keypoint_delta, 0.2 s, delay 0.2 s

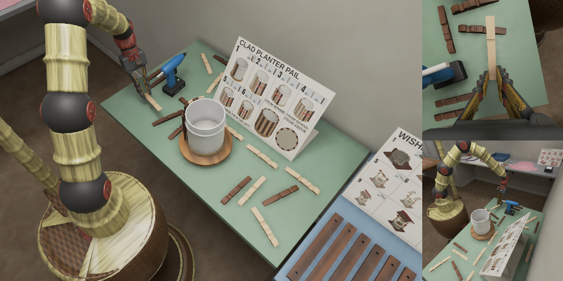R -277 944 872, 17 96 -23, -82 0 -57, 18. Base. Camera 1001, 0 83 55, 100 0 0

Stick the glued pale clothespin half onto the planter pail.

R504529443590431452611431442 B500500500
